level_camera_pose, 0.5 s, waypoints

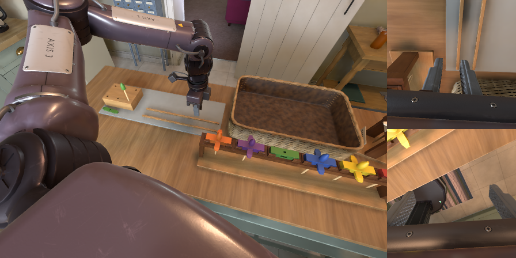R 554 368 64, 0 100 0, 80 0 -59, 110. L 17 504 454, 3 100 -1, 31 0 95, 25. Base. Head 36 54. Camera 1543, 0 81 58, 100 0 0
R638592266500600500580500441110 L504626364503600499531500595025 B500500500 E500500

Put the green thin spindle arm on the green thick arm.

L457639373489599504534500594025
